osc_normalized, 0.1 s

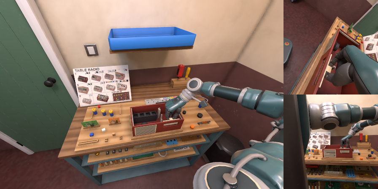R 364 -384 134, -7 5 -100, 37 93 2, 4, tips 16 34 124, 16 62 125, 7 45 63, -10 43 56, -22 42 51. Base. Head -31 40. Camera 124 -49 629, 66 -39 -64, -51 -86 0

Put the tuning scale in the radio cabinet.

[-0.001, -0.001, -0.017, -0.002, -0.005, 0.000, 1.00, 0.000, 0.000, 0.000, 0.000, 0.000, 0.000, 0.000, 0.000, 0.000, 0.000, 0.000, 0.000, 0.000, 0.000, 0.000, 0.000, 0.000, 0.000, 0.000, 0.000]
